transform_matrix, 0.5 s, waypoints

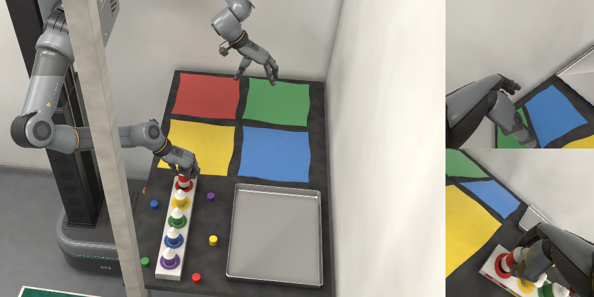R 391 -290 97, 1 0 -100, 100 0 1, 30, tips 17 22 124, 26 69 124, 6 68 124, -13 42 56. L 602 -75 345, 0 0 -100, -100 0 0, 96, tips 17 13 122, 29 -106 123, 6 -107 125, -18 -107 121. Base. Camera 587 -1446 1492, -4 68 -74, 100 9 2
right matrix: 0.001 1.000 0.010 0.391 1.000 -0.001 0.001 -0.290 0.001 0.010 -1.000 0.097; gripper: 0.030; thumb: 0.017 0.022 0.124; index: 0.026 0.069 0.124; middle: 0.006 0.068 0.124; ring: -0.013 0.042 0.056
left matrix: 0.000 -1.000 0.000 0.602 -1.000 0.000 0.000 -0.075 0.000 0.000 -1.000 0.345; gripper: 0.096; thumb: 0.017 0.013 0.122; index: 0.029 -0.106 0.123; middle: 0.006 -0.107 0.125; ring: -0.018 -0.107 0.121
base: 0.000 0.000 0.000

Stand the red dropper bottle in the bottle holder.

right matrix: 0.001 1.000 0.010 0.391 1.000 -0.001 0.001 -0.289 0.001 0.010 -1.000 0.090; gripper: 0.016; thumb: 0.018 0.036 0.121; index: 0.025 0.062 0.123; middle: 0.006 0.062 0.122
